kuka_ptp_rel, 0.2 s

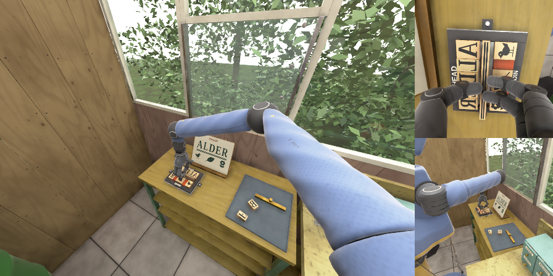R joints 90 -5 -111 76 -68 3 15, 752 245 904, 3 1 -100, -92 38 -2, 3, tips 0 -15 159, 15 14 161, -15 7 158. Torso joints 818. Camera 146 9 1650, 81 9 -58, 12 -99 0

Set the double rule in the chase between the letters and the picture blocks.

PTP_REL {A1 -0.36, A2 0.63, A3 0.04, A4 0.67, A5 0.91, A6 -0.72, A7 0.01}
GRIP(0.0)
